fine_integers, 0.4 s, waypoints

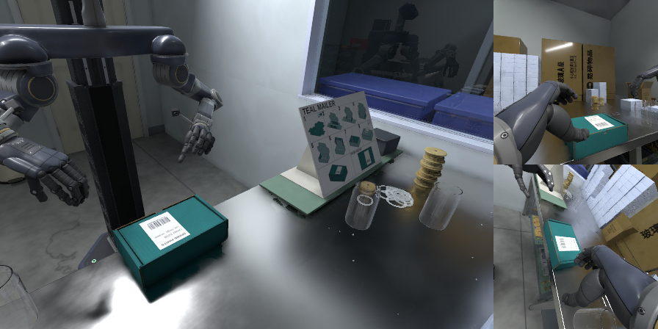R 417 -241 927, 6 6 -100, 65 75 9, 69, tips 15 5 124, 21 89 125, 4 89 125, -13 89 121, -27 91 109. L 386 76 917, 47 -77 -43, -71 -4 -70, 68, tips 15 -5 124, 21 -89 125, 4 -88 125, -12 -89 121, -28 -91 109. Base. Camera 1008 -276 1275, -63 61 -49, 67 74 5
41665,-24091,92724,10840,29091,1252,6909,1499,476,12417,2086,8908,12509,387,8861,12516,-1296,8918,12124,-2746,9098,10860,38645,7623,91738,14908,-21254,16329,6820,1481,-516,12425,2122,-8851,12534,359,-8821,12530,-1235,-8930,12137,-2777,-9075,10864,0,0,0

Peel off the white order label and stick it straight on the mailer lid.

done
